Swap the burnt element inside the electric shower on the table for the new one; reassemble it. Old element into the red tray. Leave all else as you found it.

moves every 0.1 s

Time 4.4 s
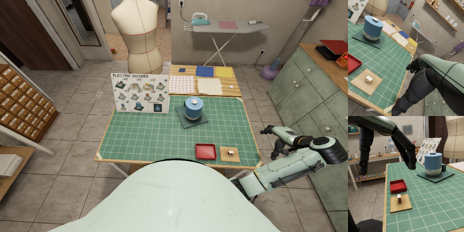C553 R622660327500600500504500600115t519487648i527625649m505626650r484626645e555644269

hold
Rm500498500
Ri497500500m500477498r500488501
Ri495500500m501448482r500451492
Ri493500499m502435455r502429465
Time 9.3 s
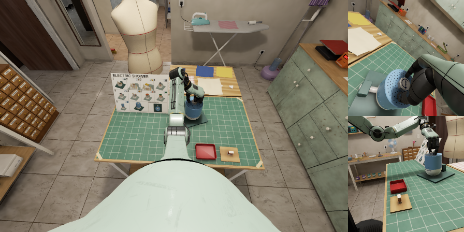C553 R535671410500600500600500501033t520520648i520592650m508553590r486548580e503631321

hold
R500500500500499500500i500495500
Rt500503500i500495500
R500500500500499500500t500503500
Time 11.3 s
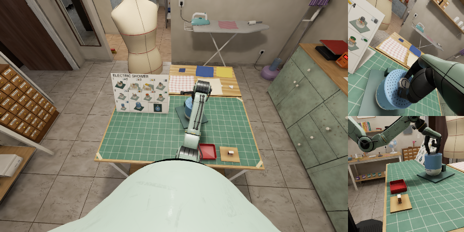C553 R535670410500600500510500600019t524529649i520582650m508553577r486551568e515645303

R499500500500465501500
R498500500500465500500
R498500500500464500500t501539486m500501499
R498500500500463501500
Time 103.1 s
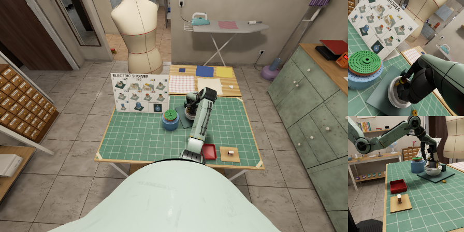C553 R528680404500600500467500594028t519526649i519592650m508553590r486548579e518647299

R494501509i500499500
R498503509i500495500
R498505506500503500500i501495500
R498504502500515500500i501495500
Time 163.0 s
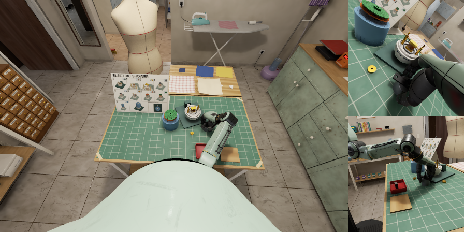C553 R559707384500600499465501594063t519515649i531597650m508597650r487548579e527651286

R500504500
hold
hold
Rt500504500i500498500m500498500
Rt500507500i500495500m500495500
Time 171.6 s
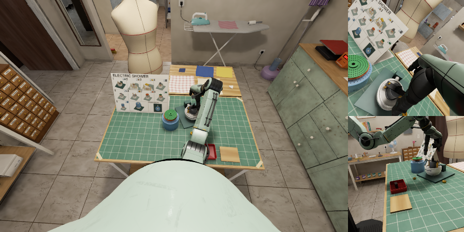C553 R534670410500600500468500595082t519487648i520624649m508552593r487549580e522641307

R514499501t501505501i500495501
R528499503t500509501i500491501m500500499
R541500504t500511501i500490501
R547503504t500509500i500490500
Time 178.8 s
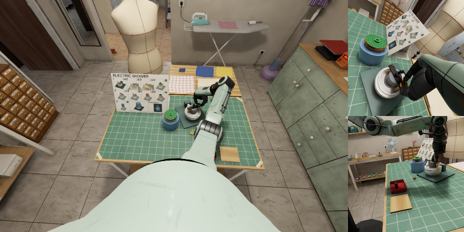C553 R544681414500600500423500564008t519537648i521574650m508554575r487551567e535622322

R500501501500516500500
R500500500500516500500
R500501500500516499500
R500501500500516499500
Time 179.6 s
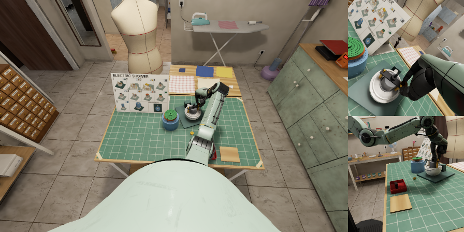C553 R544681414499600500463500593008t519536648i521573650m508554575r487551567e528636310

R500500500500509499500
hold
hold
R501501500500500500500
Rt502510498i501492498
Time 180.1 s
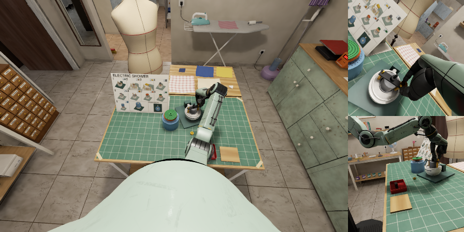C553 R544681414500600500467500595008t519537648i521573650m508554575r487551567e526638309

Rt501503499i501497499
R500501501500499500500t500499500i500501500
hold
R500500500500501500500t500499500
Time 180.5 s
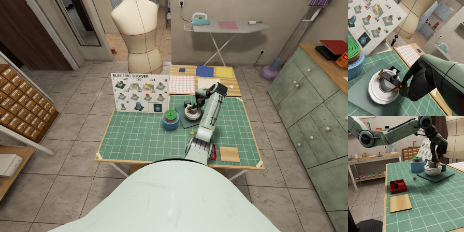C553 R545681414500600500467500594010t519535649i521575650m508554575r487551567e527638309

R501498499i500501500
R502496498500500500500t500497500i500503500
R505495497t500494500i499508500m500498503r500499504
R508495496t500491500i498512499m500499505r500497507
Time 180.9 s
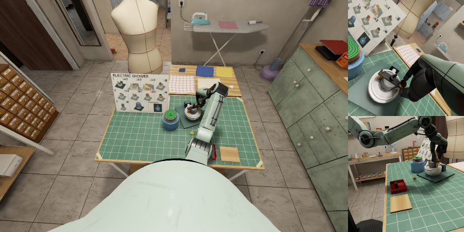C553 R546680413500600500467500595015t519532649i521579650m508554576r487551568e527638308

R510497494i498512499m500501509r500497508
R511499492t501496500i499506500m500501509r500499507
R511500488i500500501m500500507r500500505
R511499484i500497500m500499505r500500504
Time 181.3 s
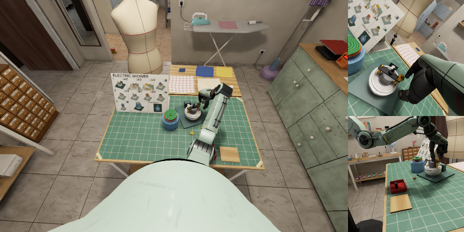C553 R550679409500600500467500595026t519526649i519589650m508553586r487549577e529639306

R505500483
R496502485
R490503489m499500501
R487501494
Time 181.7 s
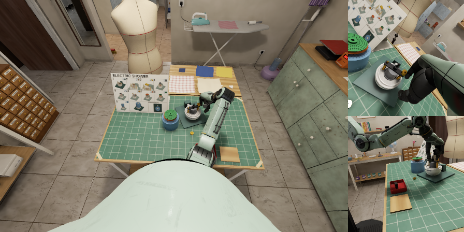C553 R550679403500600501468499595025t520525649i519586650m508553589r487548579e527643301

R484502499
R484502503i500502501m500500501
R487501507
R490501511i500505501
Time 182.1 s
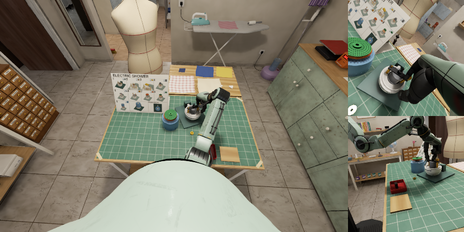C553 R544679404500600500468500595023t520525649i520582649m508552589r487548579e525644301

R495501514i499507501
R500501515i498509501
R506501513i498509501
R512501510i498508501
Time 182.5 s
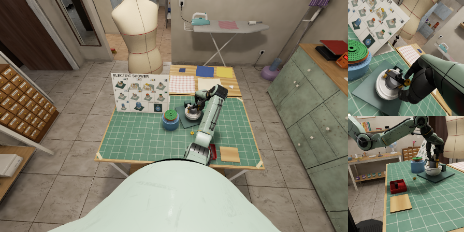C553 R544679409500600500467500594026t520525649i520588650m508552590r487548579e526641305

R516500507
R517497503500500500500i499500500
R515497494i500496499
R512499486i500495499
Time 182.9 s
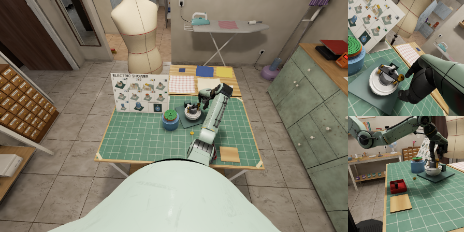C553 R550679409500600500467500594027t520525649i519591651m508552590r487548579e529639306

R504501483
R496501485
R490502489
R486502494i500498500
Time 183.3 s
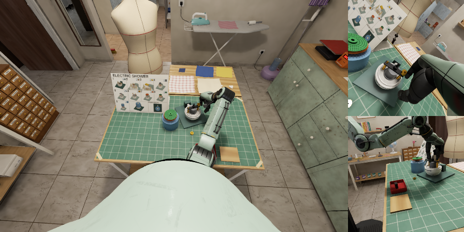C553 R550679403500600501467500595025t520525649i519587650m508552590r487548579e527643301

R483502499
R484502503
R487502507i500503501
R491502510
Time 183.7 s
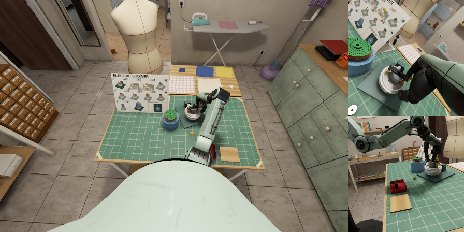C553 R544680404500600500467500594023t520525649i520582649m508552590r487548579e525644301

R496501513i499506501
R501501515i499508501
R506501514i498509501
R512501511i498509501
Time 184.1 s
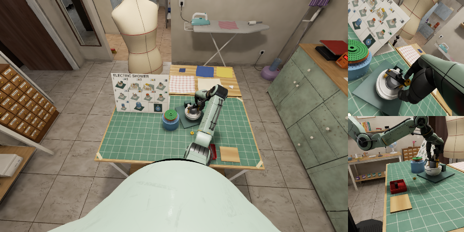C553 R544680409500600500467500594025t520525649i520586650m508552590r487548579e526641305

R516499507i498505500
R518498503
R516497494i500497499
R512498486i501496500
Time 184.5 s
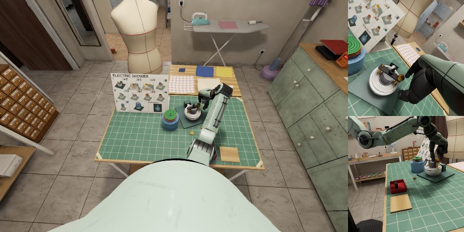C553 R550679409500600500467500594027t520525649i519591650m508552590r487548579e529639306

R504501483
R496502485i500497500
R490502489
R486502494
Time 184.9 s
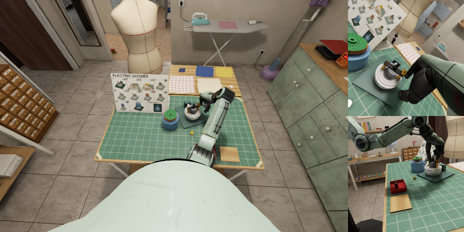C553 R550679403500600501468500595025t520525649i519587650m508552590r487548579e527643301

R483502498i500499500
R483502502
R487502507i500502500
R491501511i500503500
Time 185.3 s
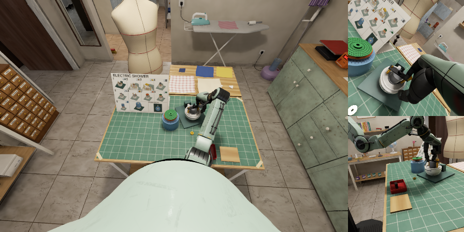C553 R544680403500600500467500594023t520525649i520582649m508552590r487548579e525644301

R496501514i499506501
R501501515i499508501
R507501513i498508501
R512501510i498508501
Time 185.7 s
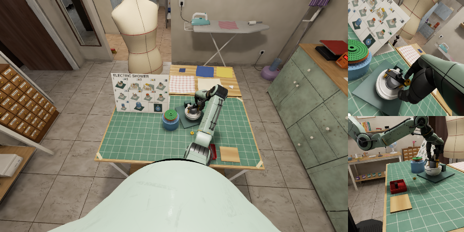C553 R544680409500600500467500594025t520525649i520586650m508552590r487548579e526641305

R516499507
R518498503
R516498494i499499500
R512498486i500496500
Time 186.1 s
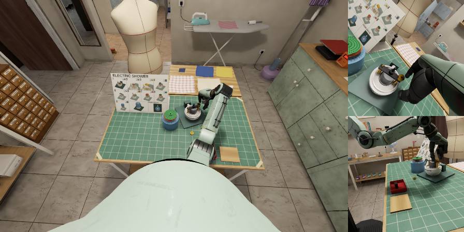C553 R550679409500600500467500594027t520525649i519591650m508552590r487548579e529639306

R504500483
R496501485
R490503489
R486503494i501498499
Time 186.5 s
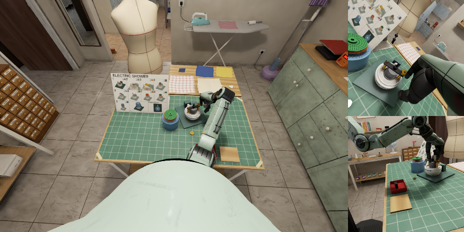C553 R550679403500600501468500595025t520525649i519587650m508552590r487548579e527643301

R483503498i501499499
R483502503i500501500
R487501508
R492501511i499503501
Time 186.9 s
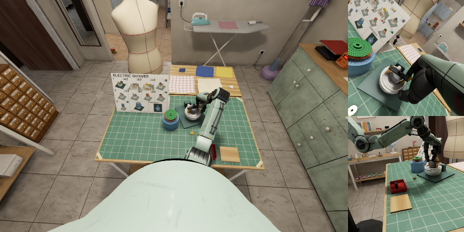C553 R544680404500600500467500594022t520525649i520582649m508552590r487548579e525644301

R496501513i499506501
R501501514i499508501
R507501513i498509501
R510501510i498509501
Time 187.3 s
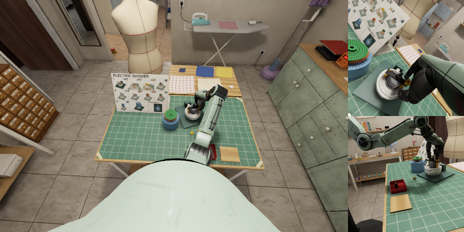C553 R544680409500600500467500594024t520525649i521586650m508552590r487548579e526641305

R509500506i498506501
hold
Ri500497500
Ri501495499
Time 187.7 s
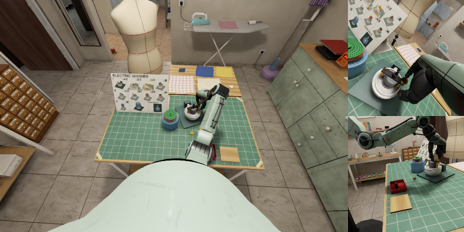C553 R545680410500600500467500594027t520525649i519591651m508552590r487548579e526640306

hold
Ri500496499
R504500500
R511498501i500497500
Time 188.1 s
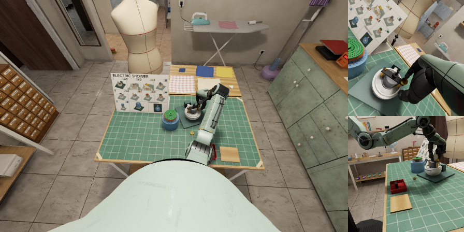C553 R546680410500600500467500594026t520525649i520589650m508552590r487548579e527640306

R515498497i500496500
R515499490
R509500485i500497500
R500501483
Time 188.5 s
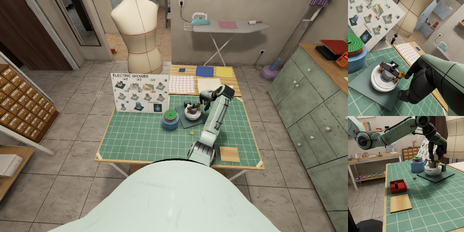C553 R551679406500600500467500594025t520525649i520586650m508552590r487548579e529640304

R492501486i500501500
R488502492
R486502497
R486501501
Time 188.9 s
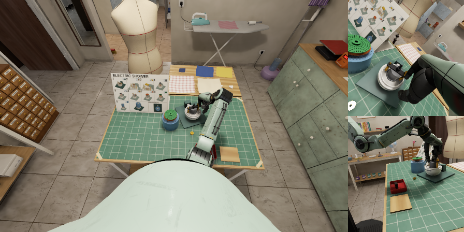C553 R547680402500600500467500594024t520525649i520584650m508552590r487548579e526644300

R487501505i499503500
R489501509
R493501512i499506501
R498501515i499508501
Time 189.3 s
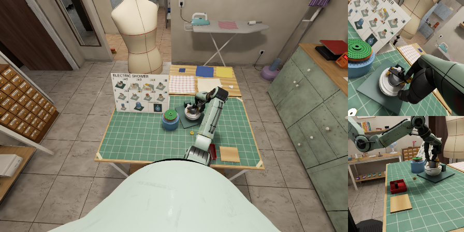C553 R543680405500600500467500594023t520525649i520582649m508552590r487548579e525643302

R504501515i499509501
R509501512500501500500i498508501
R513500508
R516497505i499501500
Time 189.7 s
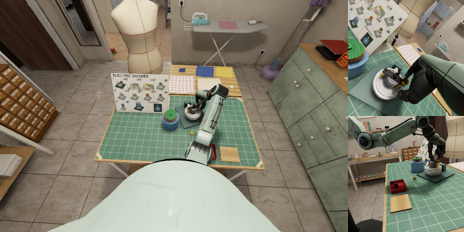C553 R546680410500600499467500595027t520525649i519592650m508552590r487548579e526640306

R516497498i500497500
R514498489i501496500
R508500484i501496500
R500501484
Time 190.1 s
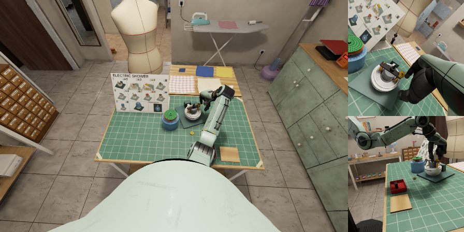C553 R552679406500600500468500595026t520525649i520589650m508552590r487548579e529640304

R493502487
R488502491i500498499
R484503496
R483503500i500499500
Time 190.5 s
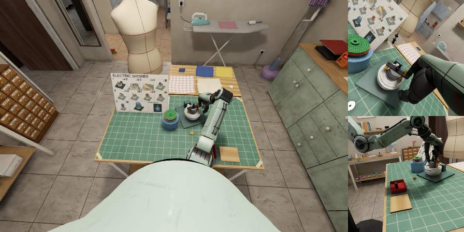C553 R548680402500600500468500595024t520525649i520585649m508552590r487548579e526644300

R485502505
R489501509i500502501
R494500512i499505501
R499501514i499507501
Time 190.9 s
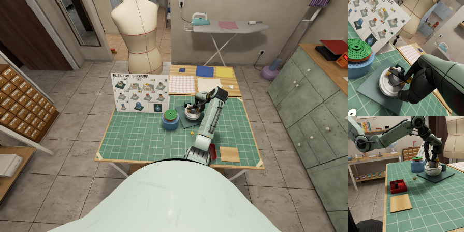C553 R543680405500600500468500595022t520525649i521582649m508552590r487548579e524643302

R504501514i499508501
R509500512i498508501
R514500509
R517499505i498502500
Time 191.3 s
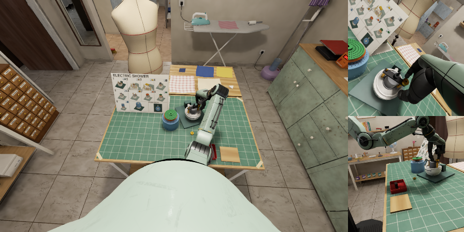C553 R546680410500600500467500595027t520525649i519590651m508552590r487548579e527640306

R517498498
R515497489i500498499
R508499484i501497499
R500501484i501497500
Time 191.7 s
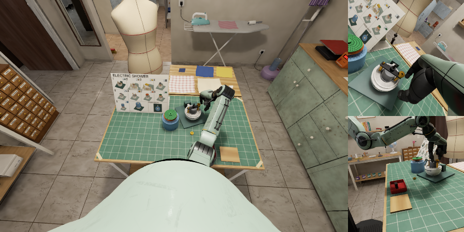C553 R552679406500600500468500595026t520525649i519589650m508552590r487548579e529640304

R493502487i500498500
R488502492
R484503496
R483502500
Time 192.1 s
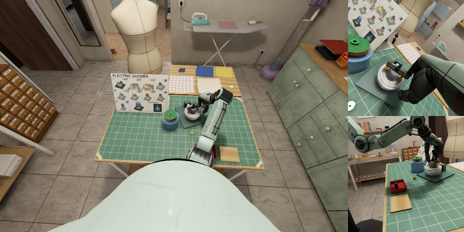C553 R547680402500600500468500595024t520525649i520585650m508552590r487548579e526644300

R485502505
R489501509
R493501513i500505501
R499501514i499506501
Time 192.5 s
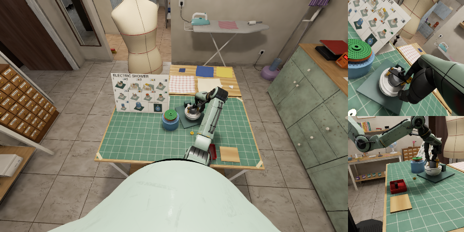C553 R543680405500600500468500595023t520525649i520583649m508552590r487548579e524643302

R504501513
R509500511i498506501
R509501508
hold
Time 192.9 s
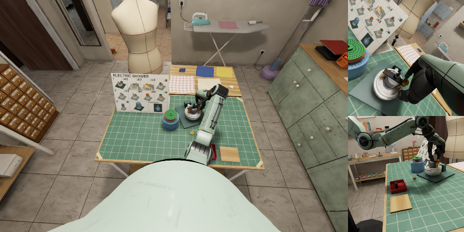C553 R545680410500600500467500595026t520525649i519590651m508552590r487548579e526640306

R502500500i499500500
hold
Ri500498500
R504500501
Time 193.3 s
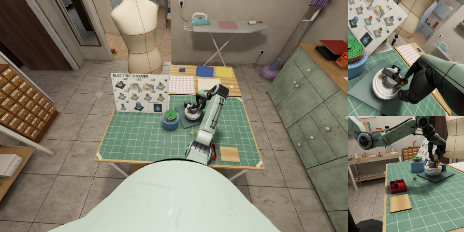C553 R545680410500600500468500595027t520525649i519590651m508552590r487548579e526640306

R512499502i500497499
R517498498i500497499
R516498490i500496499
R509499484
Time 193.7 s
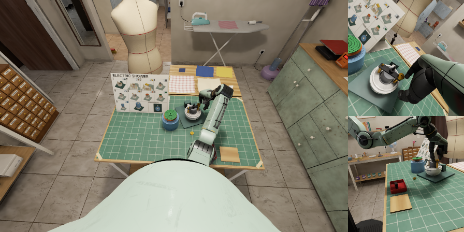C553 R551680408500600500468500595025t520525649i519587650m508552590r487548579e529639305

R500501483i500499500
R492502487
R488502492
R486502496
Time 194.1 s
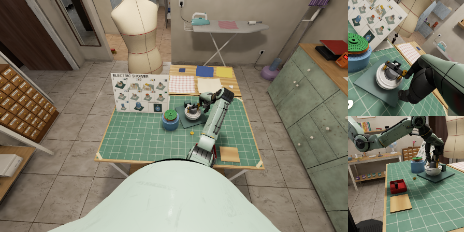C553 R550680403500600500468500595024t520525649i520585650m508552590r487548579e527643301

R484502500i500501500
R485502505i500502500
R489501509i500504501
R493501513i499506501
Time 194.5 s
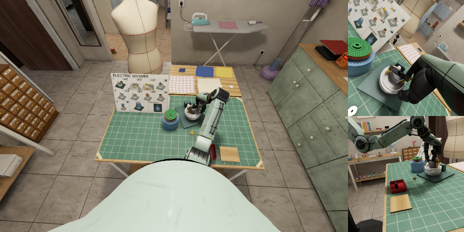C553 R544680404500600500468500595022t520525649i521581649m508552590r487548579e525644301

R498501515i499508502
R504501514i498511502
R509501512i498510501
R514501509i498507500
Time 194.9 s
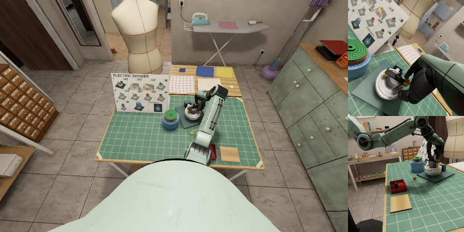C553 R544680409500600500467500594026t520525649i520590651m508552590r487548579e526641305

R518499506i498502500
R517497499i500497500
R514497490i501495500
R508500484i501495499
